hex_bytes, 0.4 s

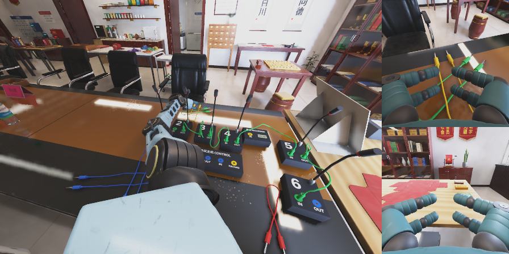R 447 374 -75, 98 4 -19, -19 -1 -98, 24, tips 19 -20 109, 19 20 109, -19 20 109, -19 -20 109. L 13 477 840, 44 51 74, 86 0 -51, 18, tips 19 17 109, 19 -17 109, -19 -17 109, -19 17 109. Base. Head 78 40. Camera 544, 0 64 77, 100 0 0

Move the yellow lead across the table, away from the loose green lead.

800800800800800800C728008008008008008008008008008008008006D37DC909800800800D8A800800800800800800800800800800800800800800800800800
